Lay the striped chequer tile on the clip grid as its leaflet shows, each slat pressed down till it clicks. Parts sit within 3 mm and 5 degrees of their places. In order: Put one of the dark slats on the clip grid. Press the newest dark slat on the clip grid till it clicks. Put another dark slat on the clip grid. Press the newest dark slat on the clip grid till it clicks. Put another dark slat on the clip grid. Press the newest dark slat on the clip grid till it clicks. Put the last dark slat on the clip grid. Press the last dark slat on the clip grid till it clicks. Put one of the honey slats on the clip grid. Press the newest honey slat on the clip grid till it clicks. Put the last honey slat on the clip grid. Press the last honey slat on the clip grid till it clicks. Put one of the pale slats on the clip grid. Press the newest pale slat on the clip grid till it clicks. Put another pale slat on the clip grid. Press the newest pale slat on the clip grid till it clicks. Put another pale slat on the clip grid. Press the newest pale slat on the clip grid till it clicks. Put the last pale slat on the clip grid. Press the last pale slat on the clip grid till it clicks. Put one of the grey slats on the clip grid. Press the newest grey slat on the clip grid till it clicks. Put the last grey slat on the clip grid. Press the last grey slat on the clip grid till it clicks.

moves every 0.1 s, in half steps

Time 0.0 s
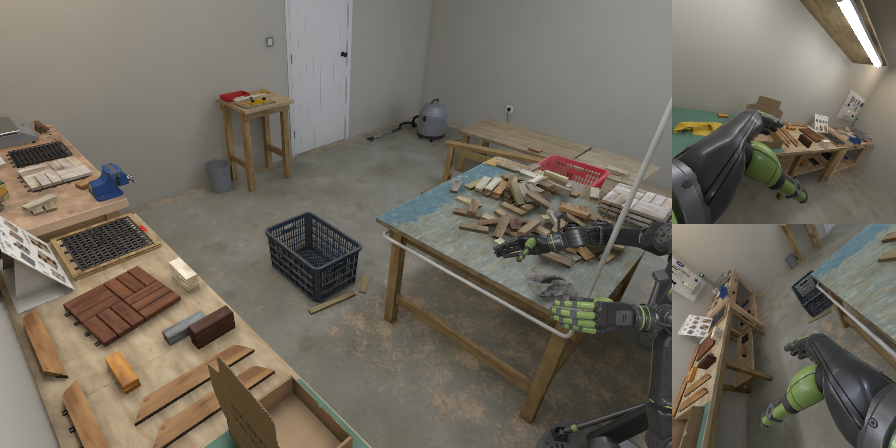C533 R652721541415536461472531591096t515488623i521606624m504606625r487607622l472604602e754725581 L644683441434535567575534556096t515512623i521394624m504394625r487393622l472396602e698741382

R502498498 L502498498
hold
B502500500
B505500500
B507499500
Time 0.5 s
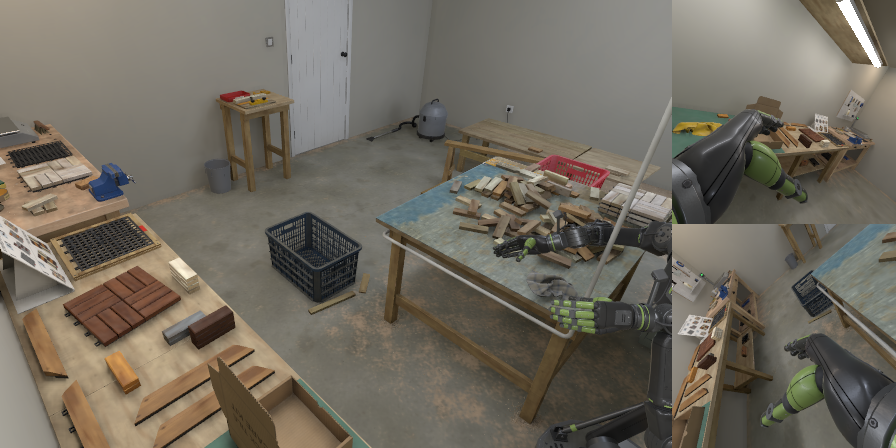C533 R651721541415536461472531591096t515488623i521606624m504606625r487607622l472604602e753725581 L643683442434535567575534556096t515512623i521394624m504394625r487393622l472396602e697740382

B508499500
B509500500
B510500500
B510499500
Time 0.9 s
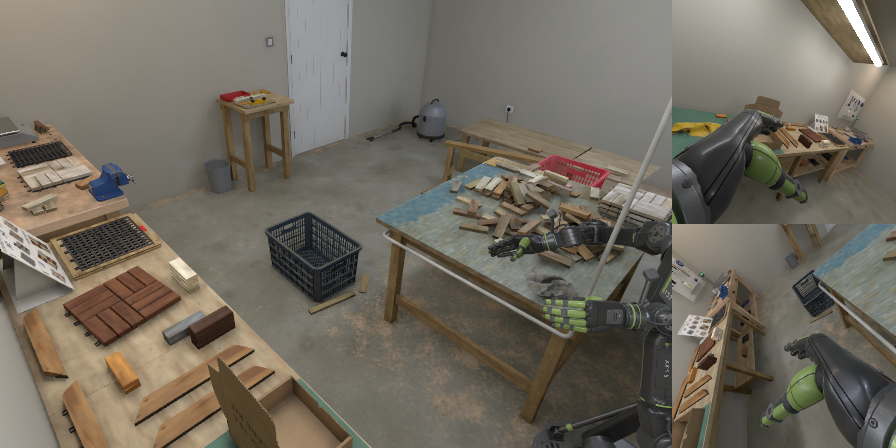C533 R647722542415536461472531591096t515488623i521606624m504606625r487607622l472604602e749725582 L639683442434535567575534556096t515512623i521394624m504394625r487393622l472396602e693740383

B508499500
B507500500
B505500500
hold
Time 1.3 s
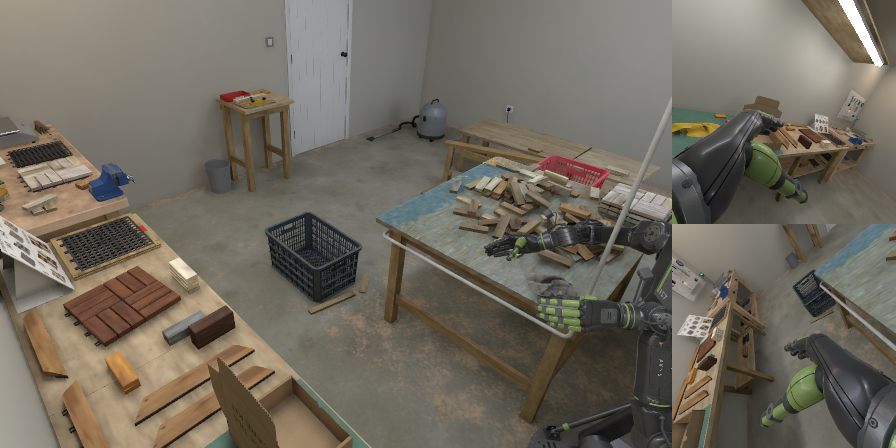C533 R644722543415536461472531591096t515488623i521606624m504606625r487607622l472604602e746725583 L636683443434535567575534556096t515512623i521394624m504394625r487393622l472396602e690740384

hold
hold
hold
hold
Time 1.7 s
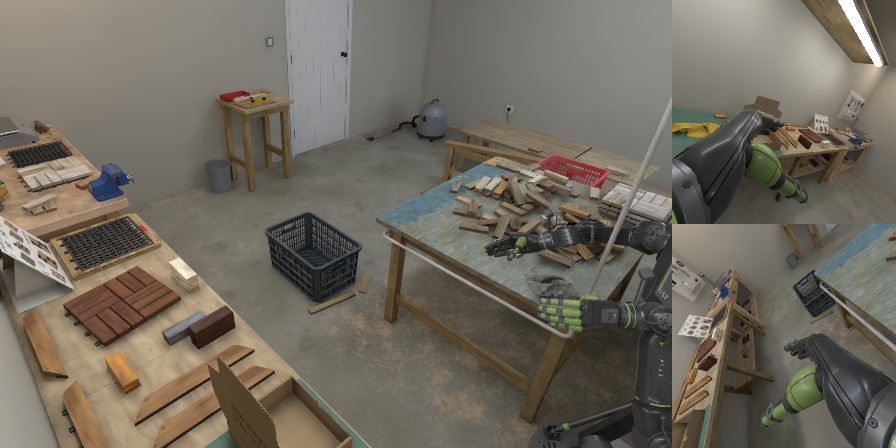C533 R644721543415536461472531591096t515488623i521606624m504606625r487607622l472604602e746725583 L637683443434535567575534556096t515512623i521394624m504394625r487393622l472396602e690740384

hold
hold
hold
hold
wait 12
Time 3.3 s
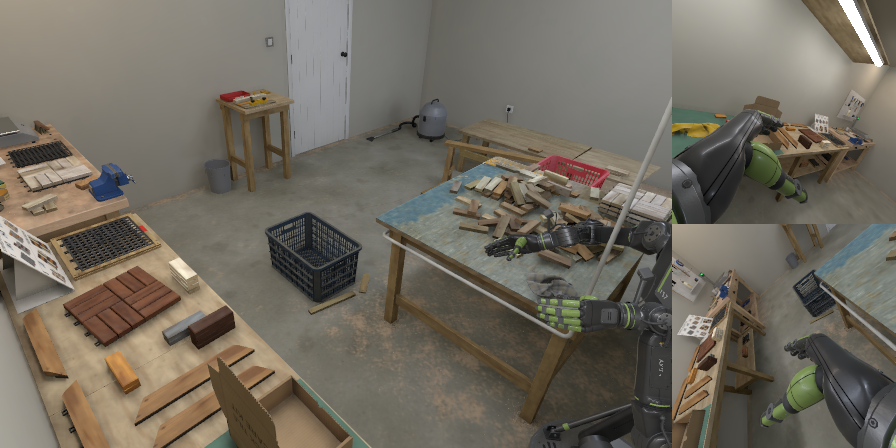C533 R644722543415536461472531591096t515488623i521606624m504606625r487607622l472604602e746725583 L637683443434535567575534556096t515512623i521394624m504394625r487393622l472396602e690740384

E493500
E473500
E443501
E409501
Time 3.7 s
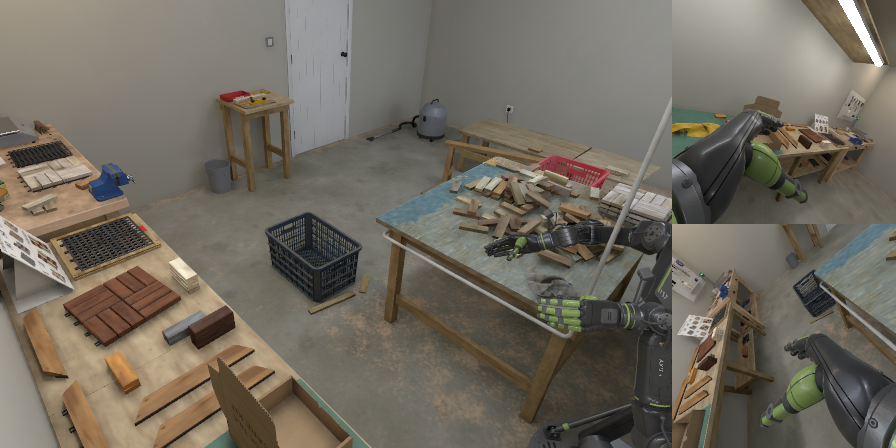C533 R644722543415536461472531591096t515488623i521606624m504606625r487607622l472604602e746725583 L637683443434535567575534556096t515512623i521394624m504394625r487393622l472396602e690740384

E380501
E360501
E351501
E353502
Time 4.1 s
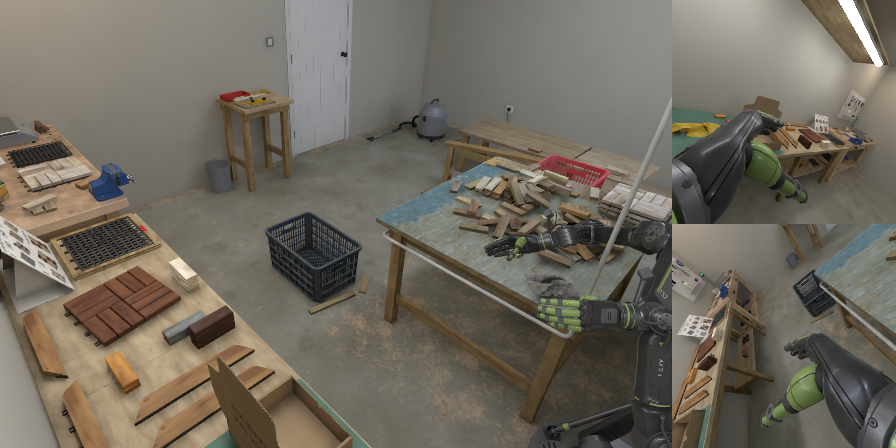C533 R644722543415536461472531591096t515488623i521606624m504606625r487607622l472604602e746725583 L637683443434535567575534556096t515512623i521394624m504394625r487393622l472396602e690740384

E367502
E391501
E423501
hold
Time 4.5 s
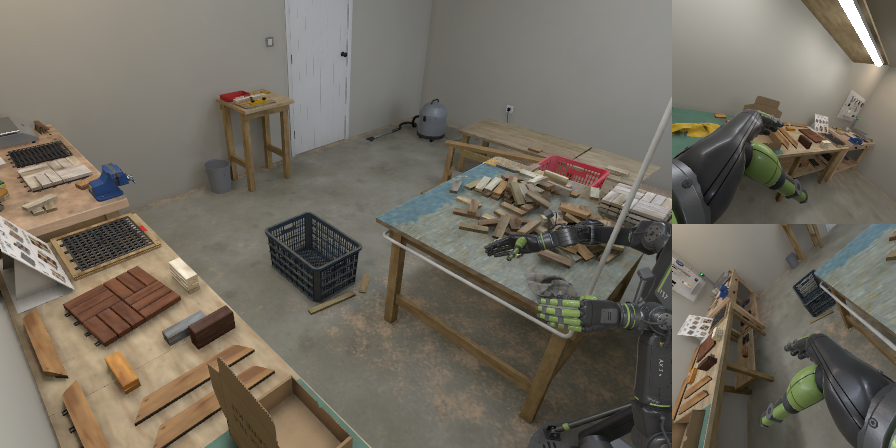C533 R644722543415536461472531591096t515488623i521606624m504606625r487607622l472604602e746725583 L637683443434535567575534556096t515512623i521394624m504394625r487393622l472396602e690740384

hold
hold
hold
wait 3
R498500525499508502500
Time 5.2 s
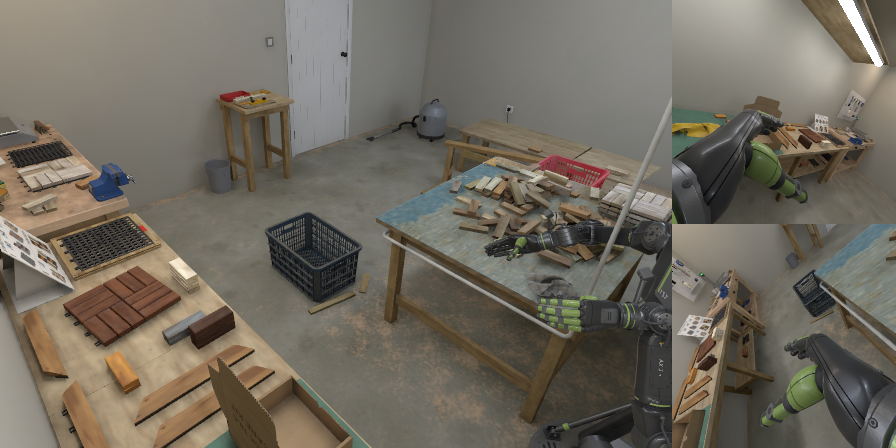C533 R644722543415536461472531591096t515488623i521606624m504606625r487607622l472604602e746725583 L637683443434535567575534556096t515512623i521394624m504394625r487393622l472396602e690740384

R498502554497516503500
R497504581497520503500
R500504599499524504500e534500505
R506506613499530504500e537524491
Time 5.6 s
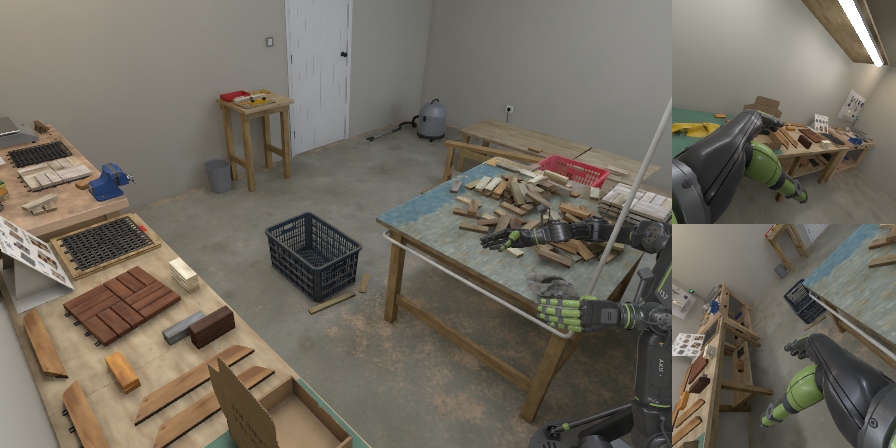C533 R643723560410533473484532593096t515488623i521606624m504606625r487607622l472604602e752723584 L637683443434535567575534556096t515512623i521394624m504394625r487393622l472396602e690740384

R516506621501532504500e538528485
R527504626501532504500e541528484
R536502625503532505500
R545496621503530505500
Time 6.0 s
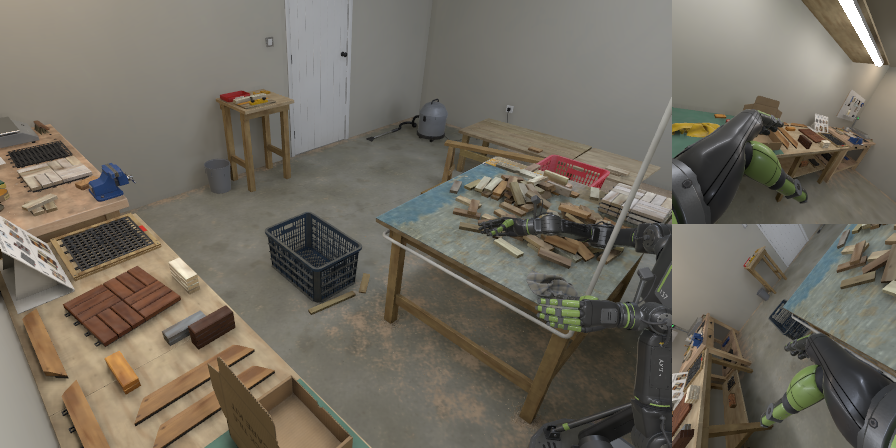C533 R648725588405530495505532595096t515488623i521606624m504606625r487607622l472604602e761729582 L637683443434535567575534556096t515512623i521394624m504394625r487393622l472396602e690741384

R550488619505528506500e544494501
R560484614505528506500e544494499
R569478608506526506500e542500492
R577474602507526504500e542504488
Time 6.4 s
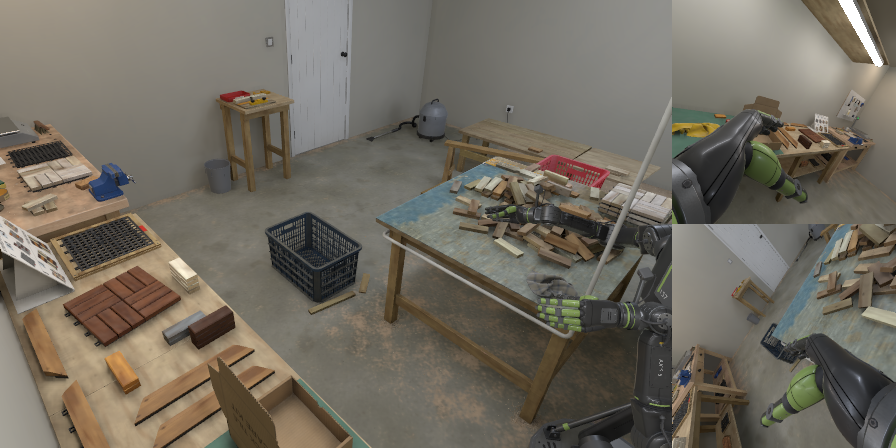C533 R661722614405526515522529593096t515488623i521606624m504606625r487607622l472604602e771728581 L637683443434535567575534556096t515512623i521394624m504394625r487393622l472396602e690741384

R583470596507526504500e540506485
R589466589506524506500e539510483
R595464585506524506500e538512480
R601460578508524507500e536512480
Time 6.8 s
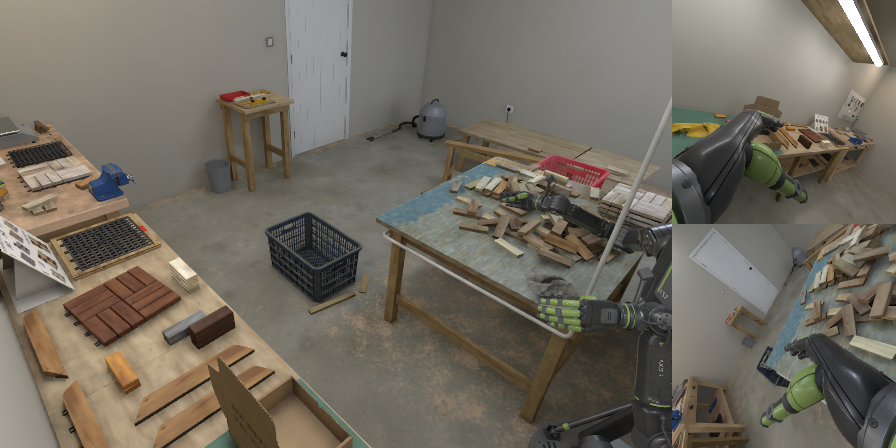C533 R680715635408522533538526589096t515488623i521606624m504606625r487607622l472604602e780729577 L637683443434535567575534556096t515512623i521394624m504394625r487393622l472396602e690741384

R603454571510522507500e534510479
R605450560510520509500e532510479
R605442552510520514500e528510477
R606434542512518516500e524512478
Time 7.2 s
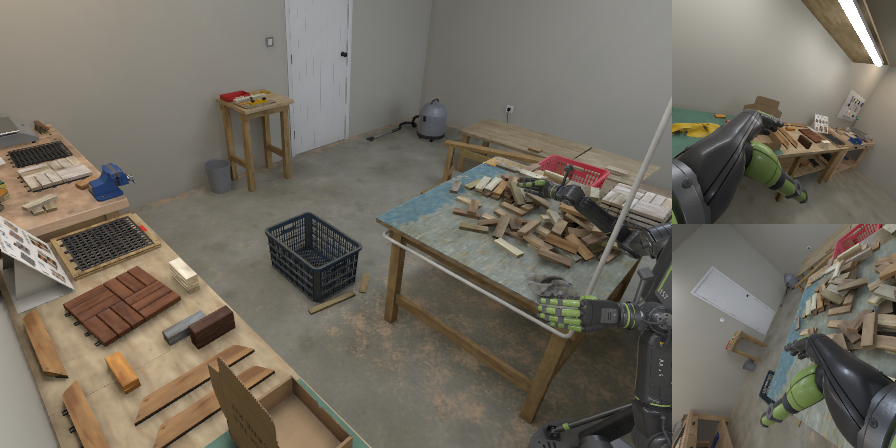C533 R703704650413513547549523584096t515488623i521606624m504606625r487607622l472604602e787731573 L637683443434535567575534556096t515512623i521394624m504394625r487393622l472396602e690740384

R605424533515516519500e519512481
R602416522516516522500e516512482
R597408512519514525500e509510484
R590404499523510528500e505512485
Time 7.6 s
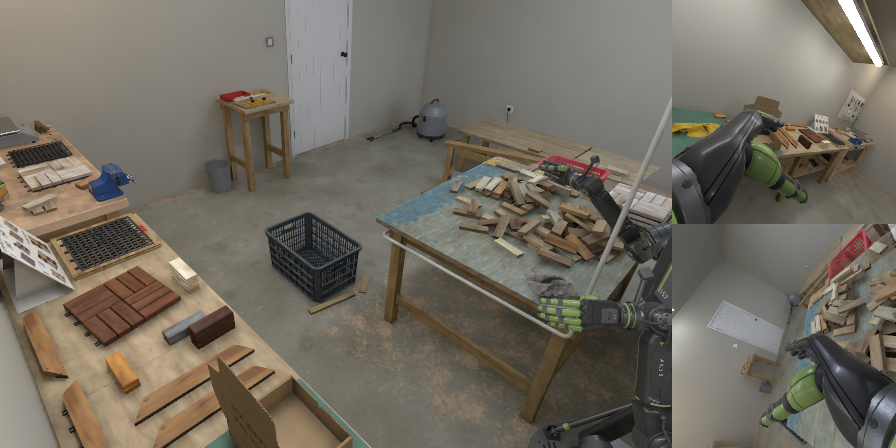C533 R725686656418493557555521581096t515488623i521606624m504606625r487607622l472604602e791733569 L637683443434535567575534556096t515512623i521394624m504394625r487393622l472396602e690740384

R586402487524508531500e500514487
R583400476525506533500e495514490
R581400469527504534500e492514493
R580404458527504534500e489514494
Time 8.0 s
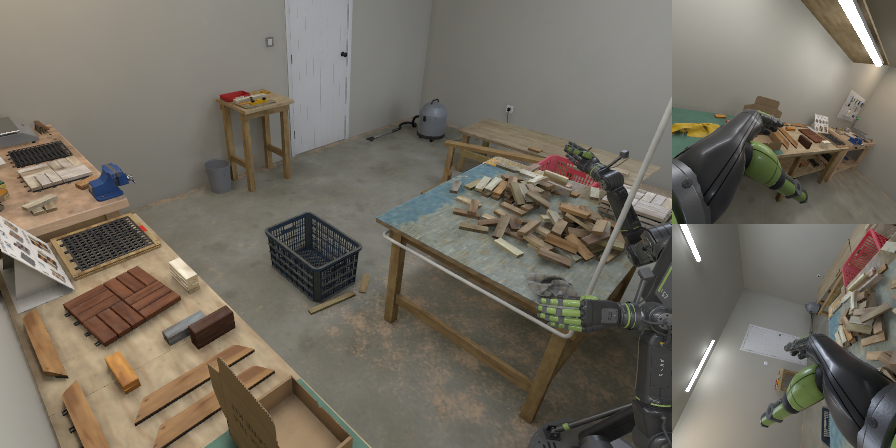C533 R743664653426464557554519582096t515488623i521606624m504606625r487607622l472604602e791736566 L637683443434535567575534556096t515512623i521394624m504394625r487393622l472396602e690740384

R581408450529504534500e485514495
R581412442531504533500e483516493
R583420436530506531500e483514495
R588430429531508529500e483516495
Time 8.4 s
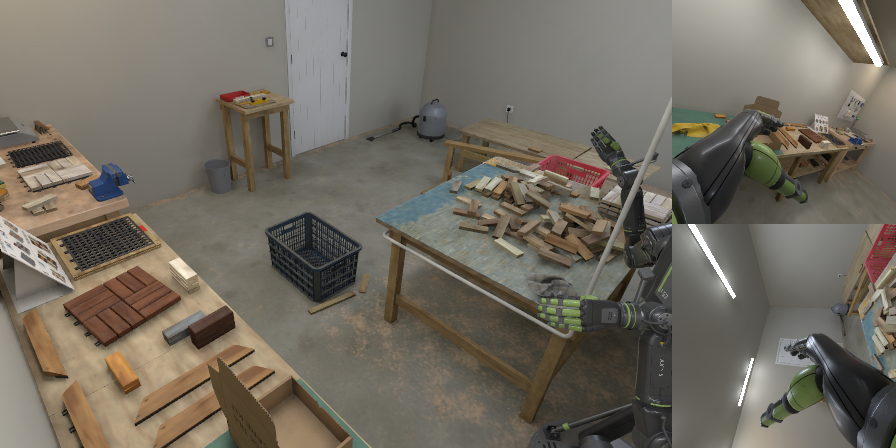C533 R761644641439437548553513584096t515488623i521606624m504606625r487607622l472604602e788739565 L637683443434535567575534556096t515512623i521394624m504394625r487393622l472396602e691740384

R589438423531510527500e483516495
R591446420531512522500
R592452416529514520500
R591462411528518517500
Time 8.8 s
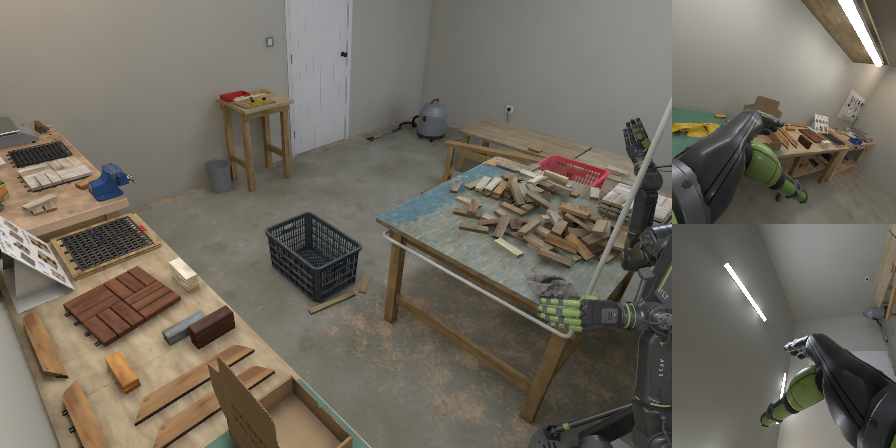C533 R779633626453420538557505582096t515488623i521606624m504606625r487607622l472604602e786742564 L637683443434535567575534556096t515512623i521394624m504394625r487393622l472396602e690741384

R590470407527522513500e496512486
R588478402526526510500e504512482
R583482398525528508500
R573486403520530502500
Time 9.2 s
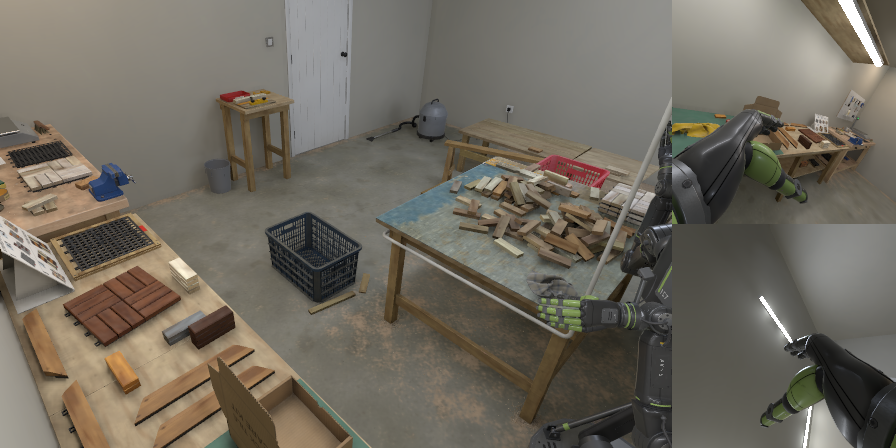C533 R801626602468409527572495569096t515488623i521606624m504606625r487607622l472604602e786744561 L637683443434535567575534556096t515512623i521394624m504394625r487393622l472396602e690741384

R559486412517530499500
R544490428513524500500
R531492443509520499500
R519494460507514498500
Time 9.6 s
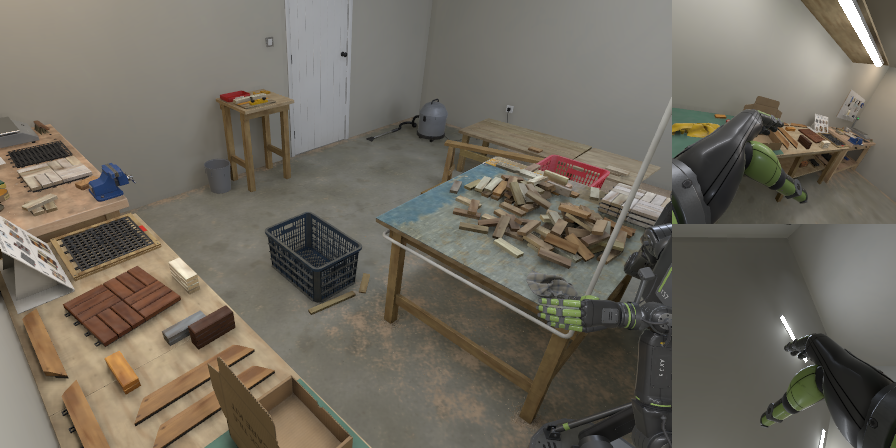C533 R812624587471407524584488553096t515488623i521606624m504606625r487607622l472604602e788745558 L637683443434535567575534556096t515512623i521394624m504394625r487393622l472396602e690740384

R510496474504508499500
R504496487502504501500
hold
R499498497
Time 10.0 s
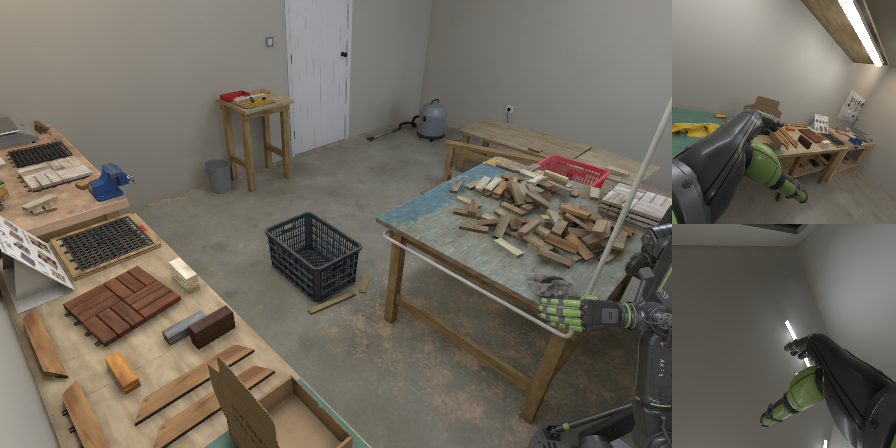C533 R813624583472407523586486549096t515488623i521606624m504606625r487607622l472604602e789745557 L637683443434535567575534556096t515512623i521394624m504394625r487393622l472396602e690740384

hold
E502500
E516503
E544508
E579515
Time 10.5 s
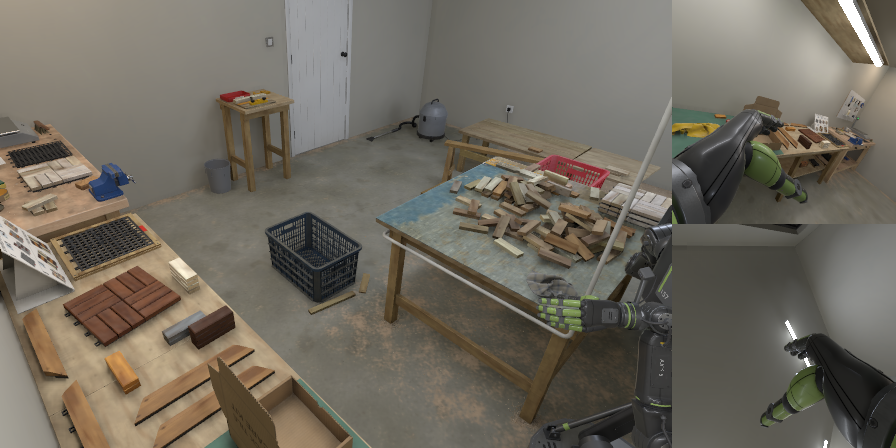C533 R814624583472407523586487550096t515488623i521606624m504606625r487607622l472604602e789745557 L637683443434535567575534556096t515512623i521394624m504394625r487393622l472396602e690740384

E610521
E631525
E639526
E633525
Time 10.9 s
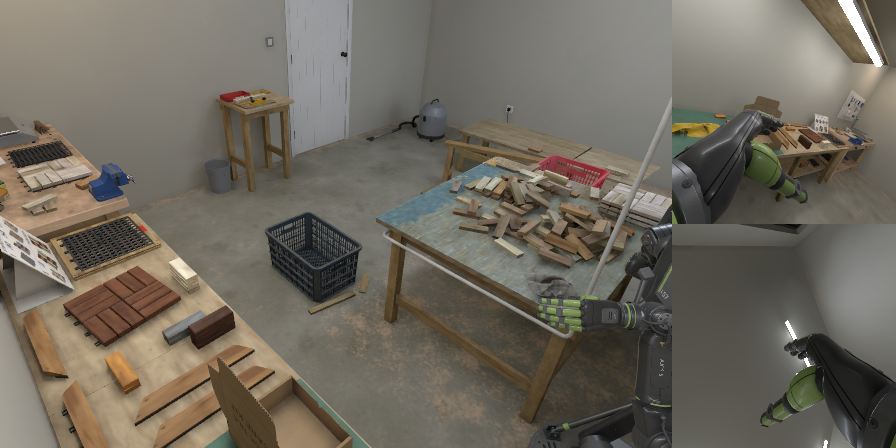C533 R813624583472407523586487550096t515488623i521606624m504606625r487607622l472604602e789745557 L637683443434535567575534556096t515512623i521394624m504394625r487393622l472396602e690740384

E613521
E581515
hold
hold
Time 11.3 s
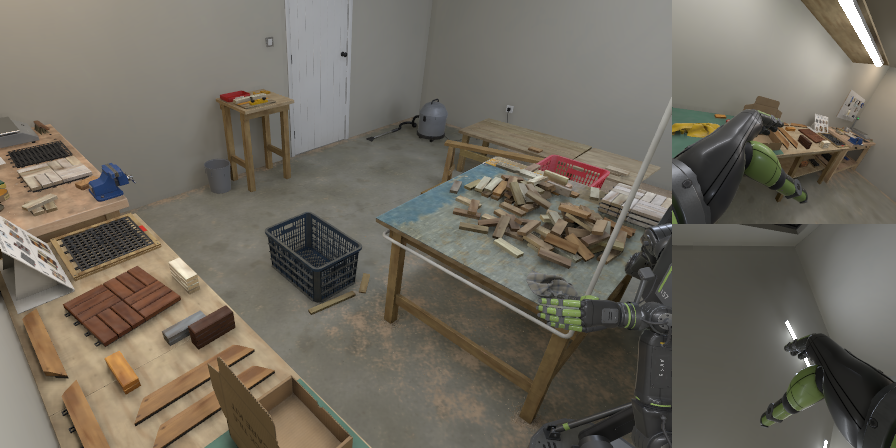C533 R813624583472407523586487550096t515488623i521606624m504606625r487607622l472604602e789745557 L637683443434535567575534556096t515512623i521394624m504394625r487393622l472396602e690740384

hold
hold
hold
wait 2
B501501500
